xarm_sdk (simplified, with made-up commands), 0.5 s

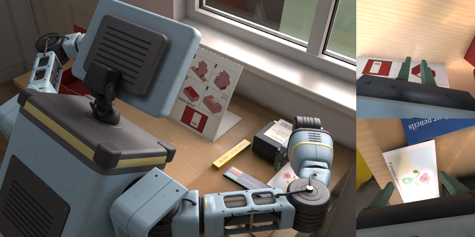R 594 -342 36, 0 0 -100, 0 100 0, 110. L 482 236 152, 6 -1 -100, 11 99 0, 24. Base. Camera -301 -654 1009, 57 52 -64, 67 -74 0
right.set_servo_cartesian([594.0, -342.1, 35.8, -179.9, 0.1, 179.8])
right.set_gripper_position(850)
left.set_servo_cartesian([481.8, 235.9, 151.5, 179.9, 3.7, 173.5])
left.set_gripper_position(186)
base.move(0.0, 0.0, 0.0)

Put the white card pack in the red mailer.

right.set_servo_cartesian([596.5, -342.3, 22.6, -179.9, 0.3, 179.8])
left.set_servo_cartesian([481.7, 235.9, 151.6, 179.9, 3.7, 173.5])
base.move(-0.1, 0.1, 0.0)
